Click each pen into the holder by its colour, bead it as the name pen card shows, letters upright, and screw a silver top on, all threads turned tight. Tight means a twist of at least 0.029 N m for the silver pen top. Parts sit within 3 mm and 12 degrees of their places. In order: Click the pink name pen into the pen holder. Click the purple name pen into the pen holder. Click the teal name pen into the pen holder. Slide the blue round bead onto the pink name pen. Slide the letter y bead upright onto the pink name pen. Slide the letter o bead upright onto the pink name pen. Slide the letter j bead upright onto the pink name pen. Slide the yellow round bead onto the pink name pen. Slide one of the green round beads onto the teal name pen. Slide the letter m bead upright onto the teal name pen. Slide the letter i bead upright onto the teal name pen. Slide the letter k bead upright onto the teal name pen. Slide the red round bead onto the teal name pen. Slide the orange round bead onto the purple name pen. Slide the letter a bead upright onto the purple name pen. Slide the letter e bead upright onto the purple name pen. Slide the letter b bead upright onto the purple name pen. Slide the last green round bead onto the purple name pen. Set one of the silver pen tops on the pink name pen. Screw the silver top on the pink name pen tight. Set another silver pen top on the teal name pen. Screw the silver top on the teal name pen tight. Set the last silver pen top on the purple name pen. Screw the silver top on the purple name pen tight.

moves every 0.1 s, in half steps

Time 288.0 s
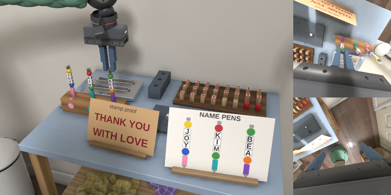C532 R586560355500600500584500446110e622533237 L470599438500600500404500528012e348530404

L499506496
hold
L499500498
hold
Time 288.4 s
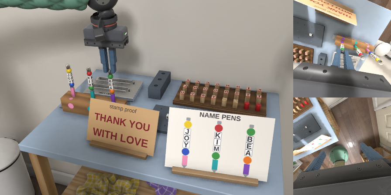C532 R586560355500600500584500446110e622533237 L470600438500600500404500528012e348531404

hold
L499500498500544500500
L499500498500588500500e509524514
L499500498500602500500
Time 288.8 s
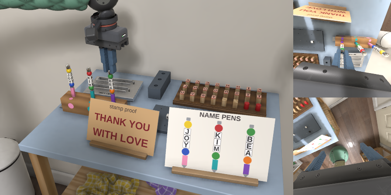C532 R586560355500600500584500446110e622533237 L470600438500600500418500557012e348533405

L499500496500602500500e508520512
L499500496500604500500
L499500498500604500500e508520510
L499500498500604500500
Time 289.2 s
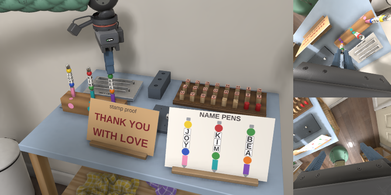C532 R586560355500600500584500446110e622533237 L470600438500600500482500598011e347537406

L499500498500604500500e510518509
L499500498500604500500
L499500498500604500500e512518511
L499500498500602500500
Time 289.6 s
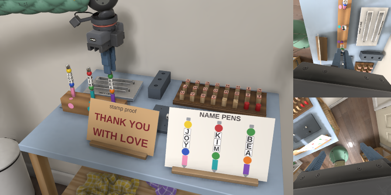C532 R586560355500600500584500446110e622533237 L470600438500600500557500582011e347540407

L499500498500602500500e510518509
L499500498500604500500
L499500498500606500500e511516509
L499500498500602500500
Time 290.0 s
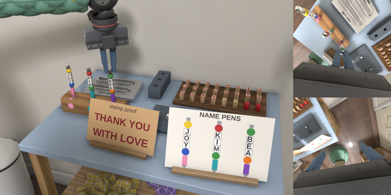C532 R586560355500600500584500446110e622533237 L470600438500600500596500527011e346543408

L499500498500602500500e511516509
L499500498500604500500
L499500498500606500500e511516509
L499500498500604500500
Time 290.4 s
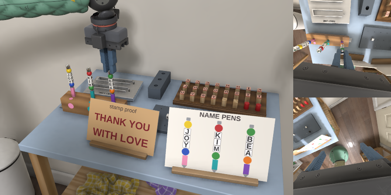C532 R586560355500600500584500446110e622533237 L470600438500600500583500444011e346546409

L499500498500598500510e511514509
L499500498500560500508
L499500498500524500500
hold
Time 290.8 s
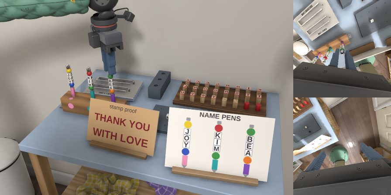C532 R586560355500600500584500446110e622533237 L470600438500600500548500412019e346548410

hold
hold
hold
L501494497500492500500
L501494497500454500500
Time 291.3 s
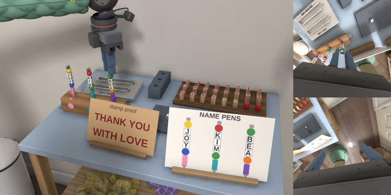C532 R586560355500600500584500446110e622533237 L470600438500600500549500413019e346548410

L499496496500414500500e511490501
L499498496500398500500
L499494498502392499500e513488502
L499496498500392500500
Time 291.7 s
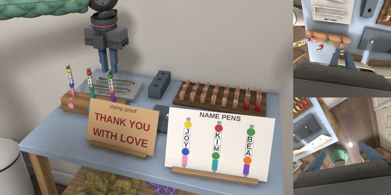C532 R586560355500600500584500446110e622533237 L470600438500600500595500469019e346545409

L499496498500394500500e513488502
L499498498500394500500
L499496498500392500500e513486500
L499498498500392500500
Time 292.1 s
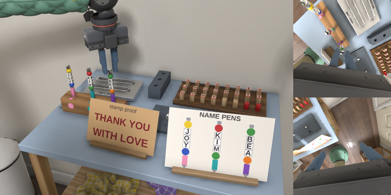C532 R586560355500600500584500446110e622533237 L470600438500600500587500549019e346542408

L499496498500394500500e513484500
L499498496500394500500
L499496498500392500500
L499498498500394500500e517484501
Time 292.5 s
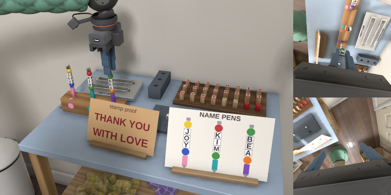C532 R586560355500600500584500446110e622533237 L470600438500600500534500594019e347539407

L499496498500394500500
L499494498500392500500e515482499
L499498498500394500500
L499498496501394502500e519482500
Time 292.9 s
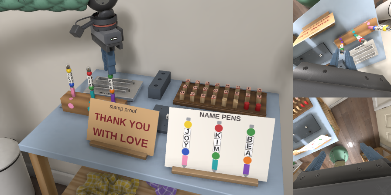C532 R586560355500600500584500446110e622533237 L470600438500600500445501584019e347535406

L499496496501394502500
L501496497502392499500e516480499
L499496498502390499500
L499496498500394500500e518480498
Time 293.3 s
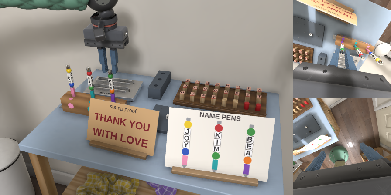C532 R586560355500600500584500446110e622533237 L470600438500600500404500528019e348530404

L499498498500392500500
L499496498500392500500e520476497
L499496498500390500500
L499496498500394500500e522476497
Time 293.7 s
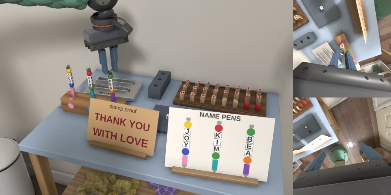C532 R586560355500600500584500446110e622533237 L470600438500600500421500439019e349525402

L499498496500394500500
L499496498500392500500e523474494
L499496498500402500500
L499496498500438500500
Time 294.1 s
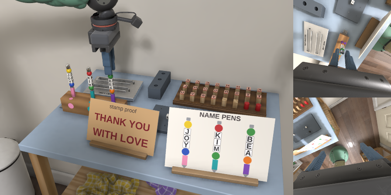C532 R586560355500600500584500446110e622533237 L470600438500600500488500401019e351519400

hold
hold
L499498498500500500490
hold
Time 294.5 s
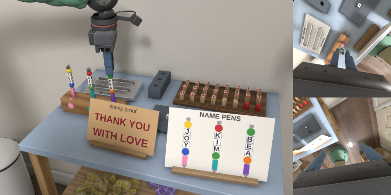C532 R586560355500600500584500446110e622533237 L470600438500600500497500400019e351518400

hold
hold
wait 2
L499496498500546500500
L499496498500594500500e506526517
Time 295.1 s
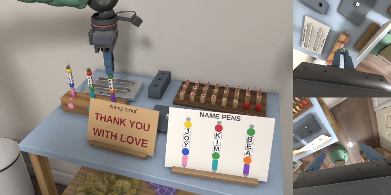C532 R586560355500600500584500446110e622533237 L470600438500600500493500400013e351520400

L497496499500610500500
L497496497500608500500
L499496498500606500500e505528515
L499496498500606500500
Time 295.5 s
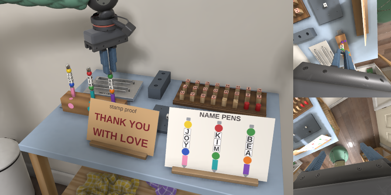C532 R586560355500600500584500446110e622533237 L470600438500600500416500446013e349526403

L499496498500610500500e507526515
L499496498502610499500
L499496498502608499500e506524513
L499496498500608500500
